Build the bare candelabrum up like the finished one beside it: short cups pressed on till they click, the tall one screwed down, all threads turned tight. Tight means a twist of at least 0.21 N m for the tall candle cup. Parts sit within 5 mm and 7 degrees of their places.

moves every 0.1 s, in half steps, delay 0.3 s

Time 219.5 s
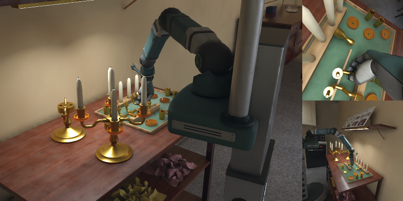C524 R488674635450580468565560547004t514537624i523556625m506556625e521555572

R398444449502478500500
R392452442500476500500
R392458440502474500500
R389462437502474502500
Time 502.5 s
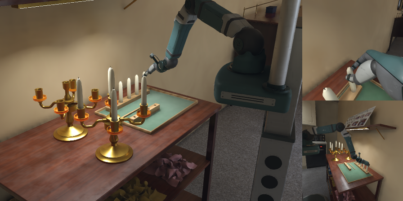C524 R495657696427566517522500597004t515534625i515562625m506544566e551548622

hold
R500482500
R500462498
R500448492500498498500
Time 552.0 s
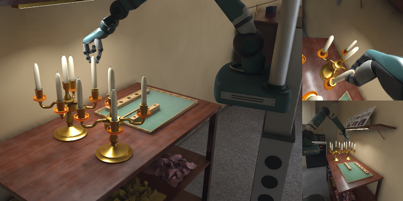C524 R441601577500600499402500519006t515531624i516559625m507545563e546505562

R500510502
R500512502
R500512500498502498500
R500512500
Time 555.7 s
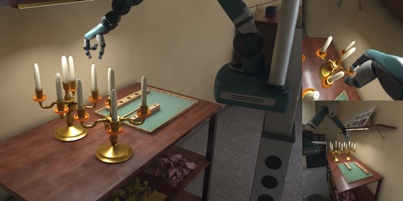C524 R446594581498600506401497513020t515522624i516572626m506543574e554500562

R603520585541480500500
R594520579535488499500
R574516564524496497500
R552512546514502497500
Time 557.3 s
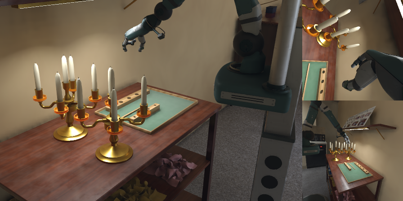C524 R481597610491587549401496488032t515514624i515579626m506543574e574492563

hold
hold
hold
hold
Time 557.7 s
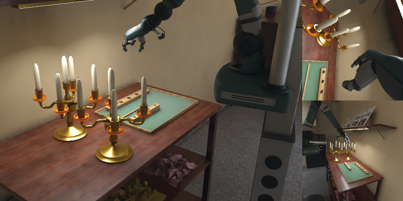C524 R481597610491587549401496488032t515514624i515579626m506543574e574492563

done
